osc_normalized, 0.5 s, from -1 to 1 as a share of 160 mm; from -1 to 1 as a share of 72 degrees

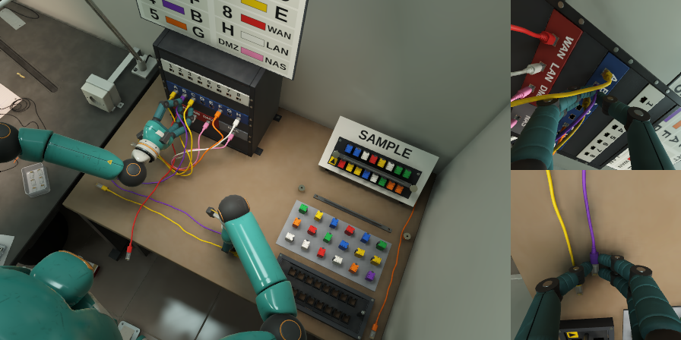R 451 -223 17, 0 0 -100, 100 -3 0, 7, tips 0 -13 145, 12 11 147, -12 10 147. L 671 66 199, 100 1 1, -1 53 85, 9, tips 0 6 144, 12 -8 142, -12 -33 147. Base. Camera 162 -394 1171, 40 17 -90, 46 -89 3

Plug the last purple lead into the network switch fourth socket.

[0.000, 0.000, 0.000, 0.000, 0.000, 0.000, 1.00, 0.000, 0.000, 0.000, 0.000, 0.000, 0.000, 0.000, 0.000, 0.000, 0.004, 0.002, 0.001, 0.000, 0.000, 0.000, 0.99, 0.000, 0.014, 0.008, 0.000, 0.111, -0.071, 0.000, 0.000, 0.000, 0.000, 0.000, 0.000]
